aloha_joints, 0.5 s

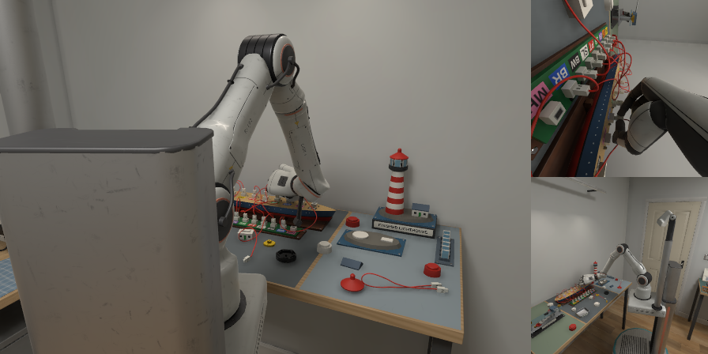R joints 24 41 109 -42 -63 -17, 770 -131 80, 83 -22 -52, 36 91 18, 0, tips 21 54 154, 26 79 157, 9 64 89, -14 62 79, -32 60 72. Torso joints 554. Base. Camera -491 -192 534, 95 11 -29, 11 -99 -2
[0.417, 0.713, 1.902, -0.741, -1.104, -0.298, 0.00, 0.021, 0.054, 0.154, 0.026, 0.079, 0.157, 0.009, 0.064, 0.089, -0.014, 0.062, 0.079, -0.032, 0.060, 0.072, 0.554, 0.000, 0.000, 0.000]

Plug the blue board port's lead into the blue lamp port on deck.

[0.418, 0.727, 1.900, -0.731, -1.111, -0.309, 0.00, 0.028, 0.079, 0.139, 0.031, 0.054, 0.140, 0.009, 0.064, 0.089, -0.014, 0.062, 0.079, -0.032, 0.060, 0.071, 0.554, 0.000, 0.000, 0.000]
